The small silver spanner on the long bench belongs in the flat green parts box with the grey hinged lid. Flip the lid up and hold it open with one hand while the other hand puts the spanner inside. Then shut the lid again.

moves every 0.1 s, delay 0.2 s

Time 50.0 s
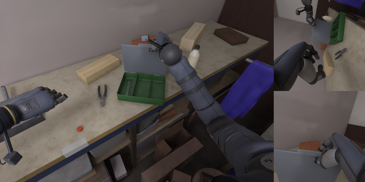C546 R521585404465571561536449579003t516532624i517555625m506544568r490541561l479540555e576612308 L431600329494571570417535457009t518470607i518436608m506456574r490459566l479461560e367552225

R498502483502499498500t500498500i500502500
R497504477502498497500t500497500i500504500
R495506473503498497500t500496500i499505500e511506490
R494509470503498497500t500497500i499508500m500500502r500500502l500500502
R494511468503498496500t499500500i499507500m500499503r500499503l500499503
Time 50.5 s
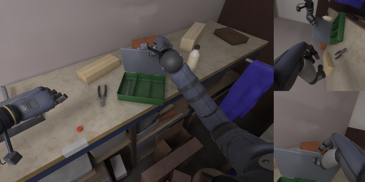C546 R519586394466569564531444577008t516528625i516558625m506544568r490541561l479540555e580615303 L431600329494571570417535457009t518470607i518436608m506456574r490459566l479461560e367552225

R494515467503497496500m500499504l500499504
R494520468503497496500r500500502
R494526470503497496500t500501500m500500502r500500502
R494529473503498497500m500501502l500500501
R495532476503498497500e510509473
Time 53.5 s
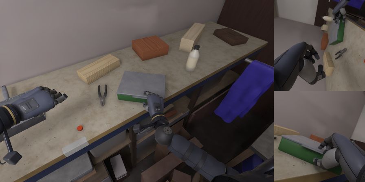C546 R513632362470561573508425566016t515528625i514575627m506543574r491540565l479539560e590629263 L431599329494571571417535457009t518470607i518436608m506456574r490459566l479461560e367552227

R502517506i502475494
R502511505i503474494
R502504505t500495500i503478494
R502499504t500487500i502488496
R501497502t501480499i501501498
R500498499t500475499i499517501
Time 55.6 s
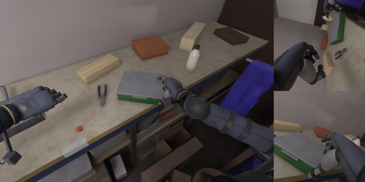C546 R533618365459582540495454589072t515488623i515605623m506543574r491540565l479539560e623591280 L431600329494571570417535457009t518470607i518436608m506456574r490459566l479461560e366551225

R518509526491495502500
R512509520494496501500
R505507511
hold
hold
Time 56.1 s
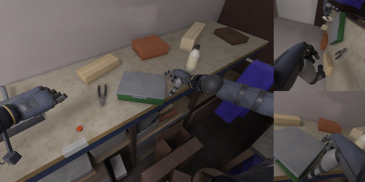C546 R543621378453586521486469594072t515488623i515605623m506543574r491540565l479539560e625577288 L431600329494571570417535457009t518470607i518436608m506456574r490459566l479461560e367551225

hold
hold
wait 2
R499501499
hold
hold
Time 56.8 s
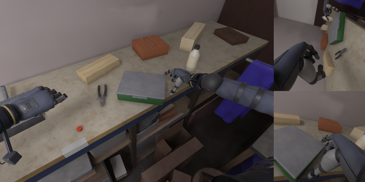C546 R543622378453586521486469594072t515488623i515605623m506543574r491540565l479539560e625578288 L431600329494571570417535457009t518470607i518436608m506456574r490459566l479461560e367551225

hold
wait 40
R498507501
R496513502
R495517502500501501500
R495517501
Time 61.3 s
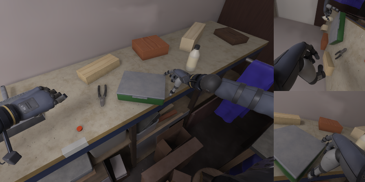C546 R542624378453586521486469594072t515488623i515605623m506543574r491540565l479539560e624581289 L431600329494571570417535457009t518470607i518436608m506456574r490459566l479461560e367551225

R496516500
R497514500
R498512500
R498510500
hold
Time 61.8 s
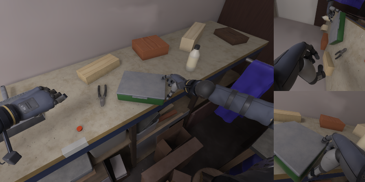C546 R540631379453585522487469594072t515488623i515606623m506543574r491540565l479539560e621587288 L431600329494571570417535457009t518470607i518436608m506456574r490459566l479461560e367551225

R500504500i500499501
hold
hold
Ri500496501
hold
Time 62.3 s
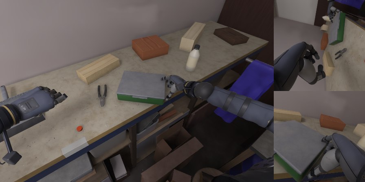C546 R539632379453585522487468594073t515488623i515608623m506543574r491540565l479539560e621588288 L431600329494571570417535457009t518470607i518436608m506456574r490459566l479461560e367551225

R498505498498502500500
R497505495498505501500i499496501
R497505492499507502500i499495502
R498506491499508502500i499493502
R498506491499510502500i500491503
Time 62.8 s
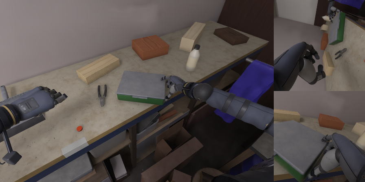C546 R539633377453584525493468595074t514488623i516610622m506543574r491540565l479539560e620593285 L431600329494571570417535457009t518470607i518436608m506456574r490459566l479461560e367551225

R497506490498511502500i499489503
R496507489498512503500t502500500i498488503
R496507489499513503500i497487504
R495507489499514503500t504501501i497485504
R494508489499514504500t504502501i496484504
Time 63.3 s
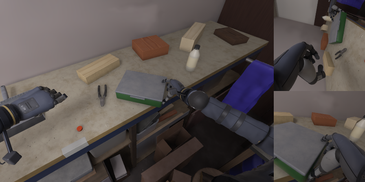C546 R537633373454582534513468594074t513486622i518608623m506543574r491540565l479539560e615605278 L431600329494571570417535457009t518470607i518436608m506456574r490459566l479461560e367551225

R492509488499515504500i496484503
R491509488499516504500t504504501i495485503
R490508489499517504500t505504502i495485503
R489509490499517504500t505505502
R488509490499517505500i494485503
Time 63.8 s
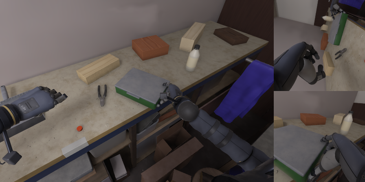C546 R533633368459578548538467586074t514486622i517606624m506543574r491540565l479539560e601621269 L431600329494571570417535457009t518470607i518436608m506456574r490459566l479461560e367551225

R487509491499518505500t505505502
R486508492500518505500t505505502
R485508493500518505500i494484503
R483508495500518504500i494484503
R483508496500519504500t506505502i494484503
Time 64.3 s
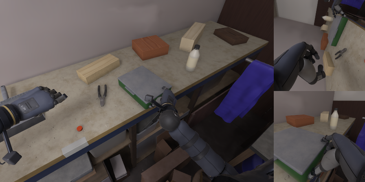C546 R527633364470573562564467570073t514487623i517607623m506543574r491540565l479539560e579633262 L431600329494571570417535457009t518470607i518436608m506456574r490459566l479461560e367551225

R483508497501519505500
R482509498501518505500i494484503
R482508500501518505500i493484503
R482508501502518505500
R482508502502518504500
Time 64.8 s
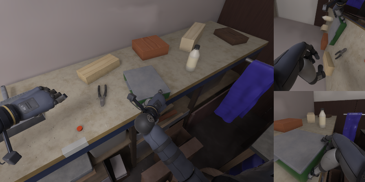C546 R519633364488568573583467545073t515488623i516607623m506543574r491540565l479539560e556638262 L431599329494571570417535457009t518470607i518436608m506456574r490459566l479461560e367551225

R482508503502517504500
R483508505502517504500t506504501
R484508506502516504500
R484508507502515504500e471489521
R485507507502515504500e479488528
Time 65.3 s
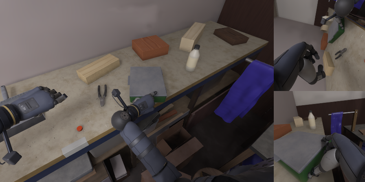C546 R511633366508562578593467516072t516489623i516608623m506543574r491540565l479539560e536635267 L431599329494571570417535457009t518470607i518436608m506456574r490459566l479461560e367551225

R486507508502514504500t504503501e482486531
R488508509502514503500i493483503e483485531
R500502501500500500500e500500501
Rt504503501
Rt501501501
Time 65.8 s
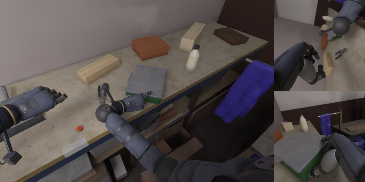C546 R506632368522558579594466499070t518490624i514605623m506543574r491540565l479539560e530630278 L431600329494571570417535457009t518470607i518436608m506456574r490459566l479461560e367551225

Rt497497499i496489502
Rt496497499
Ri497490502
hold
Ri498489502
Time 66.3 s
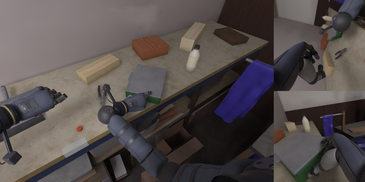C546 R507632368520558579594465501069t516488623i513602625m506543574r491540565l479539560e531631276 L431600329494571570417535457009t518470607i518436608m506456574r490459566l479461560e367551225

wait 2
Ri498490502
hold
Ri498490502
Ri498490502
hold
Ri499491501
hold
R499509501499502502500i498492501
R497510502500503502500e496496507
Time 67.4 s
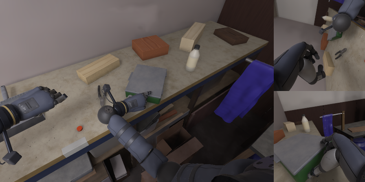C546 R507632368520558579594466501069t516488623i515601625m506543574r491540565l479539560e531631276 L431600329494571570417535457009t518470607i518436608m506456574r490459566l479461560e367551225

R496508504500505501500i497490502
R496507504500506501500e492493513
R494506504501506502500
R494506505501507502500i496487503e490491514
R494506505501508502500
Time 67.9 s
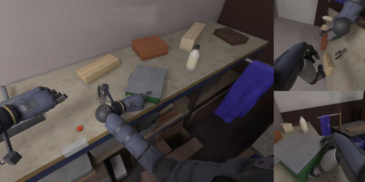C546 R506633369527556578594465493071t515488623i517604624m506543574r491540565l479539560e527628281 L431600329494571570417535457009t518470607i518436608m506456574r490459566l479461560e366552225

R495506506501507501500
R496507506501507501500i495488502e489489512
R497507505501507501500i495488502
R498506504500505502500t503502501
R499506503500504502500i494488502
